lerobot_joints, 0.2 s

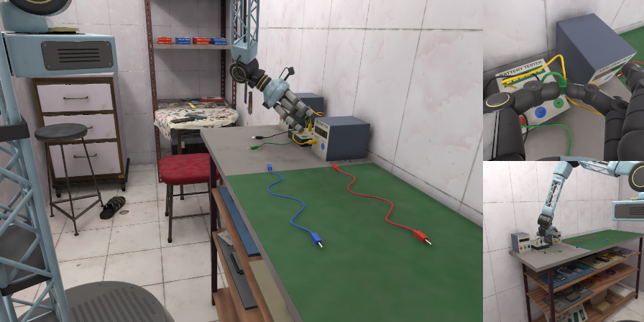R joints 16 62 22 106 60 -66 62, 800 -169 962, 48 -69 -54, -81 -59 4, 4, tips 0 -16 157, 30 94 176, 0 12 160, -30 94 176. Torso joints 686. Camera -101 -922 1242, 58 72 -37, 78 -62 2
{"j1.pos": 15.6, "j2.pos": 62.1, "j3.pos": 22.0, "j4.pos": 106.5, "j5.pos": 59.9, "j6.pos": -66.0, "j7.pos": 62.3, "grip.pos": 3, "thumb_x.pos": 0.0, "thumb_y.pos": -16.0, "thumb_z.pos": 157.4, "index_x.pos": 30.3, "index_y.pos": 94.5, "index_z.pos": 175.8, "middle_x.pos": 0.0, "middle_y.pos": 11.6, "middle_z.pos": 160.1, "ring_x.pos": -30.3, "ring_y.pos": 94.2, "ring_z.pos": 176.1, "t1.pos": 686.4}

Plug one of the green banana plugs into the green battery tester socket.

{"j1.pos": 15.6, "j2.pos": 62.3, "j3.pos": 21.9, "j4.pos": 106.4, "j5.pos": 59.6, "j6.pos": -66.0, "j7.pos": 62.5, "grip.pos": 0, "thumb_x.pos": 0.0, "thumb_y.pos": -9.0, "thumb_z.pos": 154.4, "index_x.pos": 30.3, "index_y.pos": 92.5, "index_z.pos": 177.3, "middle_x.pos": 0.0, "middle_y.pos": 0.1, "middle_z.pos": 154.1, "ring_x.pos": -30.3, "ring_y.pos": 92.7, "ring_z.pos": 177.1, "t1.pos": 686.4}
